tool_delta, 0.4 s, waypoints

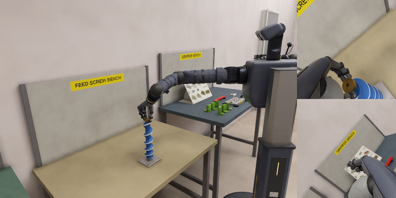R 849 137 1574, -99 5 13, 12 -5 99, 96, tips 15 -12 123, 21 106 124, 4 106 125, -13 107 122, -28 104 102. L -25 438 1136, 1 100 0, 69 -1 -72, 27, tips 16 -24 124, 24 -66 125, 6 -66 125, -10 -43 56, -22 -42 51. Camera 731, -1 27 96, 100 4 0

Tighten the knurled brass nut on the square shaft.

R500500501500500500500 L499499500500500601485t499486496i499506498m500505498r500501500l500500500
